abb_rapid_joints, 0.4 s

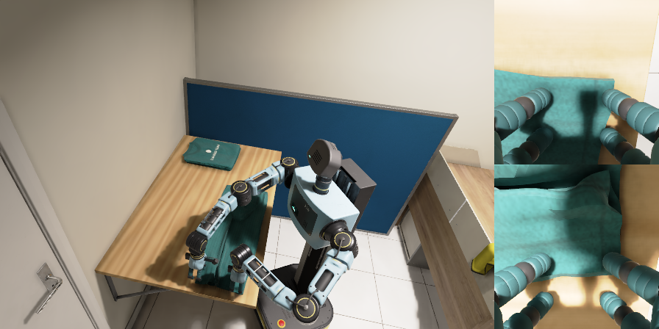R joints 81 -6 -91 34 85 -82 -18, 586 -9 31, 0 0 -100, 52 86 0, 40, tips 19 -28 131, 19 28 131, -19 28 131, -19 -28 131. L joints 63 34 -76 105 -112 94 126, 435 100 27, 0 0 -100, 52 85 0, 39, tips 18 28 131, 19 -28 131, -19 -28 131, -19 28 131. Torso joints 634. Base. Camera 732 730 1259, -32 -71 -62, -93 35 8
T_ROB_R: MoveAbsJ [80.7,-5.5,-91.3,34.3,85.1,-82.2,-18.5], vmax, fine, tool0;
T_ROB_R: g_MoveTo 39.9;
T_ROB_R: Set_thumb [18.5,-27.8,131.2];
T_ROB_R: Set_index [18.6,28.4,130.7];
T_ROB_R: Set_middle [-18.6,27.7,130.9];
T_ROB_R: Set_ring [-18.6,-28.0,131.2];
T_ROB_L: MoveAbsJ [63.0,34.3,-75.6,104.9,-111.9,94.2,125.6], vmax, fine, tool0;
T_ROB_L: g_MoveTo 39.5;
T_ROB_L: Set_thumb [18.2,27.5,130.8];
T_ROB_L: Set_index [18.6,-28.2,130.9];
T_ROB_L: Set_middle [-18.6,-28.0,130.9];
T_ROB_L: Set_ring [-18.6,28.2,130.9];
Set_torso [633.6];
Set_base [0.0,0.0,0.0];

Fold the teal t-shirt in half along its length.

T_ROB_R: MoveAbsJ [79.2,-7.1,-91.5,31.3,84.5,-80.8,-19.8], vmax, fine, tool0;
T_ROB_R: g_MoveTo 39.8;
T_ROB_R: Set_thumb [18.5,-27.6,131.2];
T_ROB_R: Set_index [18.6,28.5,130.7];
T_ROB_R: Set_middle [-18.6,27.8,130.8];
T_ROB_R: Set_ring [-18.6,-28.5,131.0];
T_ROB_L: MoveAbsJ [62.1,34.3,-76.3,104.2,-113.0,92.9,125.1], vmax, fine, tool0;
T_ROB_L: g_MoveTo 39.4;
T_ROB_L: Set_thumb [18.2,27.6,130.8];
T_ROB_L: Set_index [18.6,-28.2,130.8];
T_ROB_L: Set_middle [-18.6,-28.1,130.8];
T_ROB_L: Set_ring [-18.6,28.3,130.8];
Set_base [-0.1,0.0,0.0];
